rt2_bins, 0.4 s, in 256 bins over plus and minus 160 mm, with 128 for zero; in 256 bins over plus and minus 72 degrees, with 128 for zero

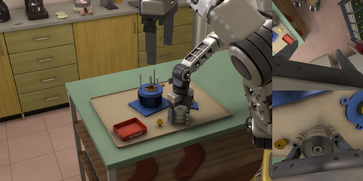R 388 -247 24, 0 0 -100, -53 -85 0, 84. L 321 244 530, 0 0 -100, 0 100 0, 110. Base. Camera 110 899 804, 34 -81 -49, -93 -37 -3

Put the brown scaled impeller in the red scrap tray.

0 128 129 142 128 128 128 60 128 128 128 128 128 128 0 128 128 128
